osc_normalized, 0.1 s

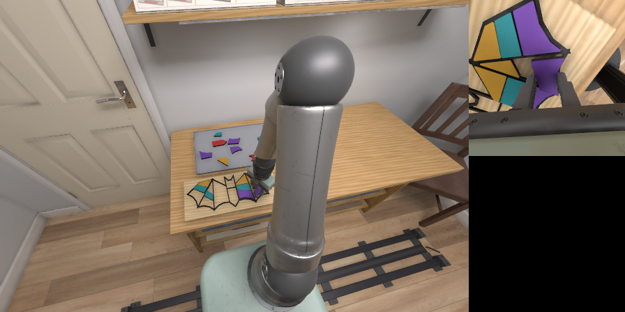R 348 -58 48, 0 0 -100, -87 -50 1, 32. Base. Head -14 50. Camera 7 132 726, 62 -15 -77, -23 -97 0

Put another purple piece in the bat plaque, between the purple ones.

[0.000, -0.001, -0.019, 0.014, -0.003, -0.016, 0.99, 0.000, 0.000, 0.000, 0.000, 0.000]
